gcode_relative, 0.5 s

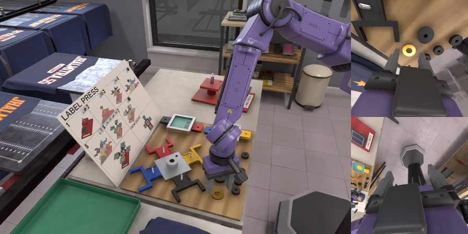R 358 12 389, 0 0 -100, 0 -100 0, 94. L 26 680 48, 0 0 -100, -9 -100 0, 53. Base. Camera -416 963 693, 76 -27 -59, -35 -93 -4

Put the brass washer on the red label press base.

T2 G91 G1 X1.2 Y1.2 Z-21.9
